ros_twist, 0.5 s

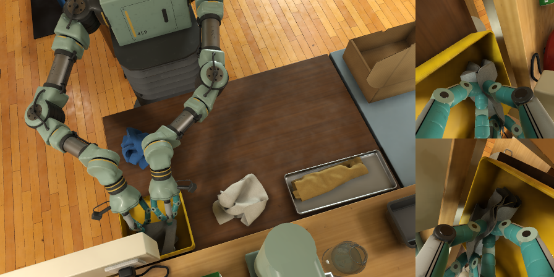R 745 -202 899, 69 15 -71, -73 14 -67, 4, tips 0 -5 144, 5 12 146, -7 11 146. L 744 -116 897, 69 -15 -71, 72 15 67, 2, tips 0 6 146, 5 -10 146, -7 -9 146. Base. Camera 1003 17 1953, -42 5 -91, 27 96 -7

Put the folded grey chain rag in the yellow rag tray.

right_twist: {linear: {x: -0.018, y: -0.001, z: -0.014}, angular: {x: -0.01, y: 0.08, z: 0.02}}
right_gripper: {position: 0.000}
right_thumb: {thumb_x: 0.000, thumb_y: 0.000, thumb_z: 0.000}
right_index: {index_x: 0.000, index_y: 0.000, index_z: 0.000}
right_middle: {middle_x: 0.000, middle_y: 0.000, middle_z: 0.000}
left_twist: {linear: {x: -0.019, y: -0.001, z: -0.015}, angular: {x: 0.00, y: 0.07, z: -0.02}}
left_gripper: {position: 0.000}
left_thumb: {thumb_x: 0.000, thumb_y: 0.000, thumb_z: 0.000}
left_index: {index_x: 0.000, index_y: 0.000, index_z: 0.000}
left_middle: {middle_x: 0.000, middle_y: 0.000, middle_z: 0.000}
cmd_vel: {linear: {x: 0.000, y: 0.000}, angular: {z: 0.000}}
